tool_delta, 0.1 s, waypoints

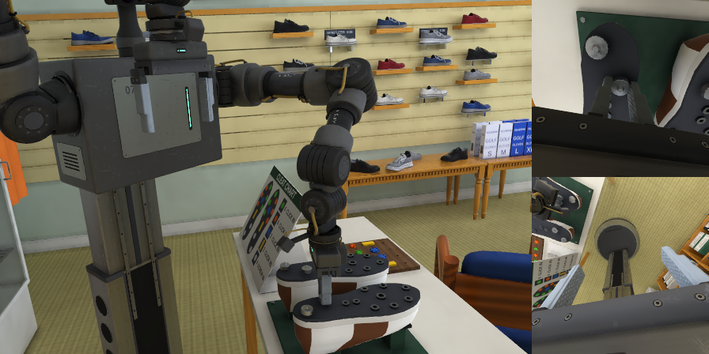R -147 86 661, 0 100 0, -65 0 -76, 110. L 101 487 756, 0 100 0, -4 0 100, 23. Base. Camera 1442, -1 28 96, 100 5 0

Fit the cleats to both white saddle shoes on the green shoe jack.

R501500501500500500500 L499499503500500557477 B500500499
